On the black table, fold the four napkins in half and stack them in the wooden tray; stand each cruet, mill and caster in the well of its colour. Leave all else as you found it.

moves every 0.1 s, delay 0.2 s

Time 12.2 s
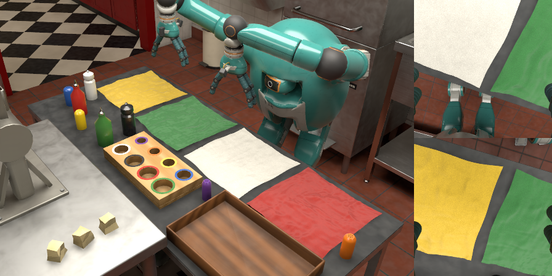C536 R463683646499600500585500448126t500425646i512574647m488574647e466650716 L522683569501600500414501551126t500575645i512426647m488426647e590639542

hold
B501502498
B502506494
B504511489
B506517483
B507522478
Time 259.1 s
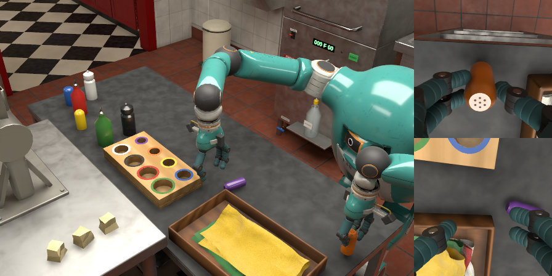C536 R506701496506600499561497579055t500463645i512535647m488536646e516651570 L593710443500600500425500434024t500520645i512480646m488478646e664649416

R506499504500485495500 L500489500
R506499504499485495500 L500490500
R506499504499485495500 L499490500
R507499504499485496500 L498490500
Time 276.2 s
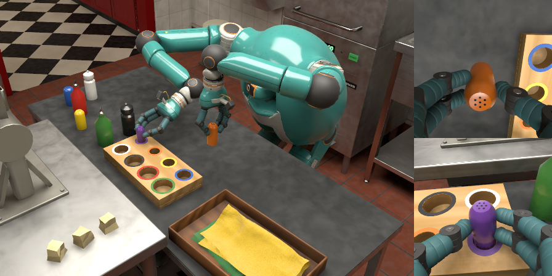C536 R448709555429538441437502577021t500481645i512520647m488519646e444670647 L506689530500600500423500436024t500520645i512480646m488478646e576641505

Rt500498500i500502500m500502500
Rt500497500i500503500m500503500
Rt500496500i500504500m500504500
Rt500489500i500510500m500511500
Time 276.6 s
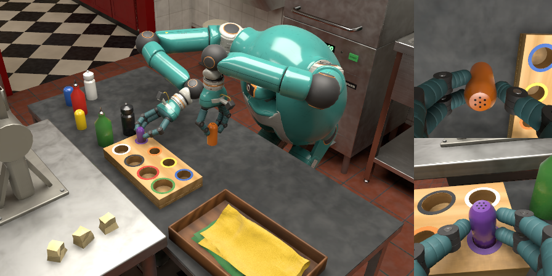C536 R448710555429538441437502577025t500479646i512522647m488520647e444670647 L506689530500600500423500436024t500520645i512480646m488478646e576641505

hold
hold
hold
hold
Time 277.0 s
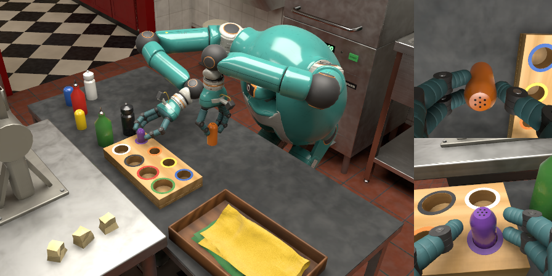C536 R448710555429538441437502577044t500469646i512530647m488530647e444670647 L506689530500600500423500436024t500520645i512480646m488478646e576641505

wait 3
R503494502e500492500
R506488503
R508481506
R509476508t500498500i500501500m500502500
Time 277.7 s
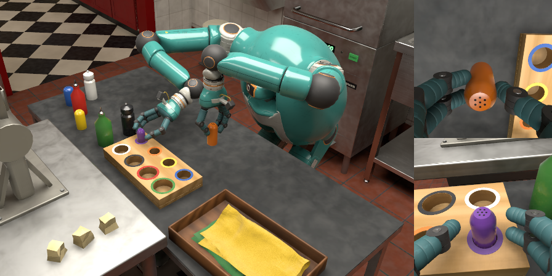C536 R448709555429538441437502577047t500467646i512532647m488532647e444669647 L506689530500600500423500436024t500520645i512480646m488478646e576641505

R508473511500504497500
R508471513499508493500t500497500i500503500m500503500
R506472515499510490500
R505473515500511490500t500497500i500503500m500503500
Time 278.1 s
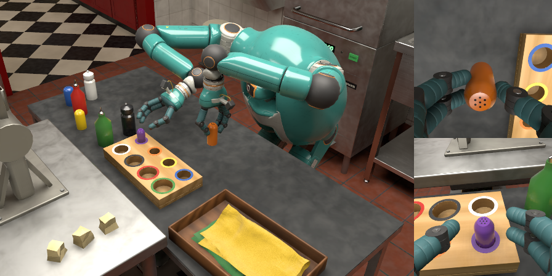C536 R452699559428539442438503579049t500466646i512532647m488533647e444663647 L506689530500600500423500436024t500520645i512480646m488478646e576641505

R502478513500511490500
R500484509499511489500t500498500i500502500m500502500e503487499
R497489506499511489500e504484499
R495491505499511490500t500498500i500502500m500502500e504481501 L499500500
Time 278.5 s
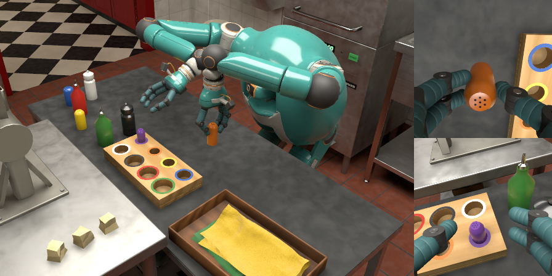C536 R454688565427550453452512587054t500464646i512535647m488535647e445657647 L506689530500600500423500436024t500520645i512480646m488478646e576641505

R494492506500511490500e505482501 L496500501
R494491506499511490500t500498500i500502500m500502500e505483502 L491499502
R494493506499511489500e503487504 L485501504t500491497i500509497
R493493505499511489500t500498500i500502500m500502500 L480500505
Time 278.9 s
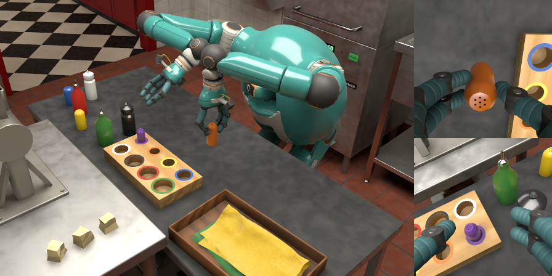C536 R452684568429561464470519593058t500462646i512537647m488537646e447649648 L505689530499600500423500436024t500520645i512480646m488478646e576641505

R492494506499511490500t500499500e502491504 L479501505
R491495506500511490500t500498500i500502500e503488505 L480502504
R491494506499511490500t500499500m500501500e502491506 L480501504
R492495505499511490500t500498500i500502500m500502500 L481501504
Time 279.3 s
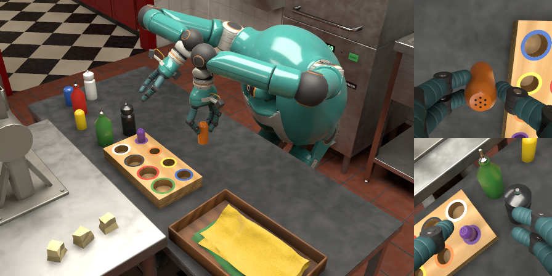C536 R449682571434571475489524596061t500460646i512538647m488539646e448645649 L498690531500600500423500436024t500520645i512480646m488479646e568641508

R491495505499510489500t500499500 L481501504
R491495505499510489500t500498500i500502500m500502500 L481502504501500500500
R491497506499511490500t500499500e501495505 L481503504
R491497505500511490500t500498500i500502500m500502500e503491504 L481503504
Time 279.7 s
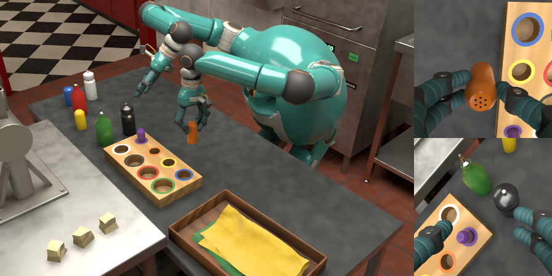C536 R446679574443581484508525596064t500459646i512540647m488540646e448643651 L489690533500600500423500436024t500520645i512480646m488479646e561642511

R491497505500511490500t500499500m500501500e502494502 L482503504
R492498505499511490500t500498500m500502500e500499501 L483503503
R492499504499511490500t500499500m500501500 L482503503
R492500504499511490500t500499500i500501500 L482504504
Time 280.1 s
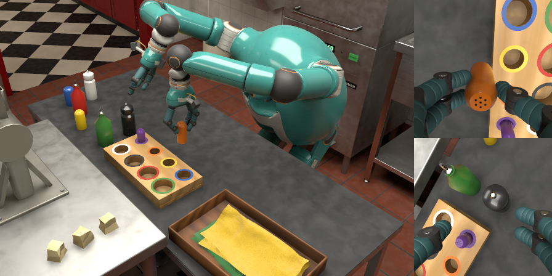C536 R442678576455589492527523593067t500457646i512541647m488541646e449640652 L481692535500600501423501436024t500520645i512480646m488479646e553643516

R492501503499510490500t500499500m500501500 L483505504
R492502502499510490500i500502500 L483505503
R492503501499511489500t500499500 L483504503
R492504501499511489500t500498500m500502500 L484505503
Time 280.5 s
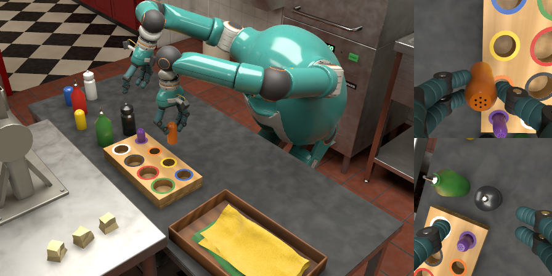C536 R439678578468595497545519587068t500457645i512542647m488542646e448641652 L474693536500600501423501436024t500520645i512480646m488479646e547644520

R491505501499511490500 L484506503
R491506501499511490500i500501500 L484508503
R491507500499511490500 L485511503
R492507500499510490500 L486512503
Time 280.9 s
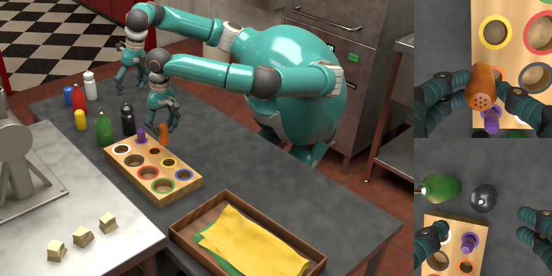C536 R436680579483599500561511578071t500455646i512543647m488544646e448643651 L467696537500600501423501436024t500520645i512480646m488479646e540647526

R494506500500508492500 L489510502
R495505500500506494500 L492508502
L496504501
hold
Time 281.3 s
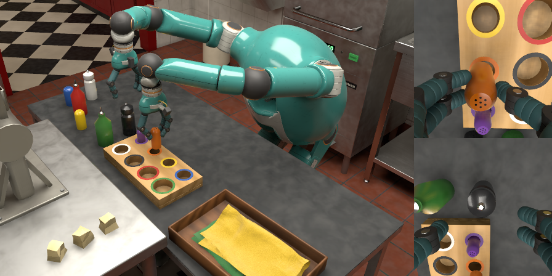C536 R433683579498600500573501568072t500455646i512544647m488544646e447646649 L461700538500600501423500436024t500520645i512480646m488479646e535650531

hold
hold
L499501501
L499502501
L499503501
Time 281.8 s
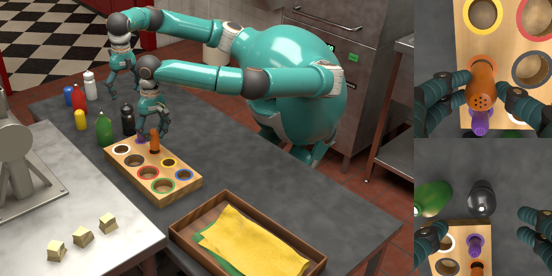C536 R432684579500600500575500566072t500455645i512544647m488544646e447647649 L460701538500600501423500436024t500520645i512480646m488479646e534650532

L500504500
L500505500
L500505500
L500504500
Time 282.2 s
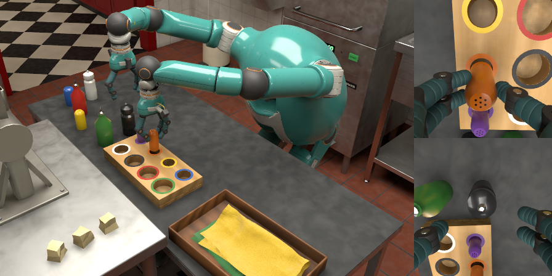C536 R432684579500600500575500566072t500455646i512544647m488544646e447647649 L459703539500600501423500436024t500520645i512480646m488479646e534651532

L500504500
L500504500
L500504500
hold
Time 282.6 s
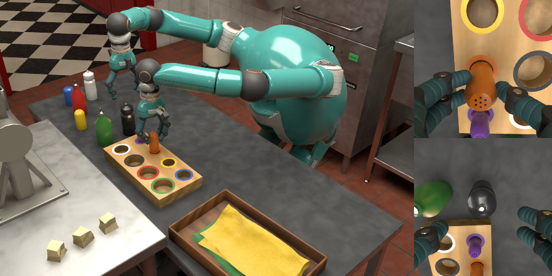C536 R432684579500600500575500566072t500455645i512544647m488544646e447647649 L459705539500600501423500436024t500520645i512480646m488479646e534652531

L500501500
hold
hold
L500502500
L500504500
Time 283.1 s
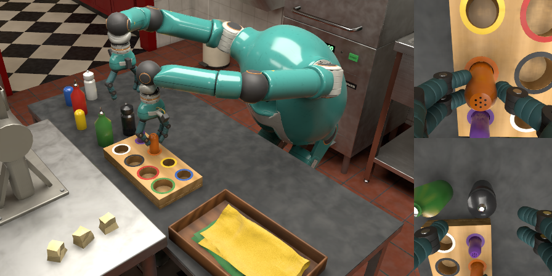C536 R432684579500600500575500566072t500455646i512544647m488544646e447647649 L459706539500600501423500436024t500520645i512480646m488479646e534653531

L500506500
L500507500
L500507500
L500506500
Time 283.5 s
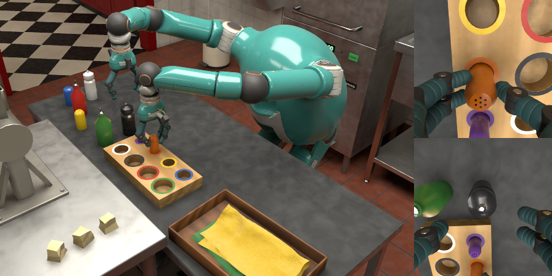C536 R432684579500600500575500566072t500455646i512544647m488544646e447647649 L459707539500600501423500436024t500520645i512480646m488479646e534653531

L500504500
L500503500t500493498i500506498m500506499
Lt500498499i500502499m500502499
Lt500501500i500499500m500499500
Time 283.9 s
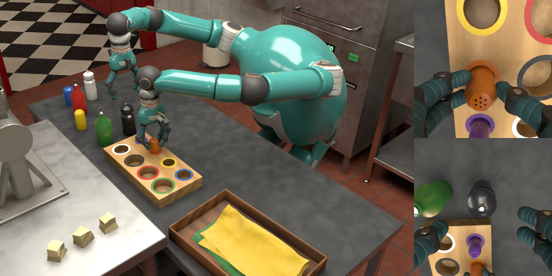C536 R432684579500600500575500566072t500455646i512544647m488544646e447647649 L459710539500600501423500436024t500520645i512480646m488479646e534655530

L500500500t500502500i500498500m500498500
Lt500503500i500497500m500497500
Lt500504500i500496500m500496500
Lt500510500i500490500m500490500
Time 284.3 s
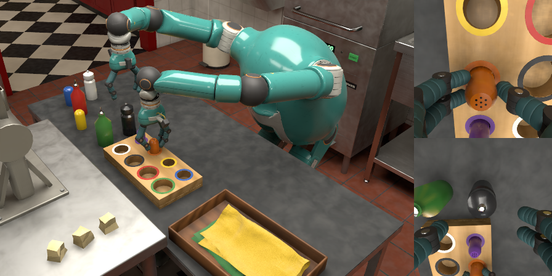C536 R432684579500600500575500566072t500455646i512544647m488544646e447647649 L459711539500600501423500436027t500522645i512479646m488477646e534655530

Lm500493500
hold
hold
hold
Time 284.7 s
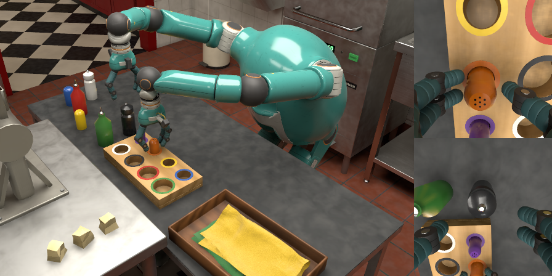C536 R432684579500600500575500566072t500455646i512544647m488544646e447647649 L459711539500600501423500436043t500530646i512471646m488470646e534655530

hold
R500500500500502500500 L500491500m500499500
R499500500500503500500 L500482500t500501500i500499500
R499501500500504500500 L500472501
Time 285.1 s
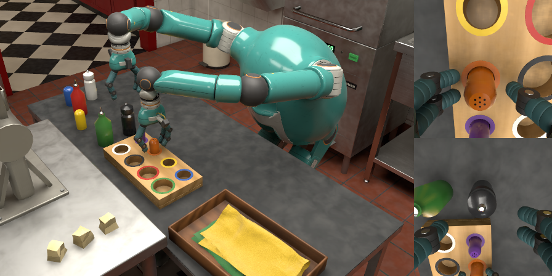C536 R432684579500600500575500566072t500455645i512544647m488544646e447647649 L459710539500600501423500436048t500533645i512468646m488469646e534655530

R499502500500505500500 L501469501m500499500
R499502501500506500500 L504470499
R499503501500506500500 L509476497
R499503500500506500500 L519479493
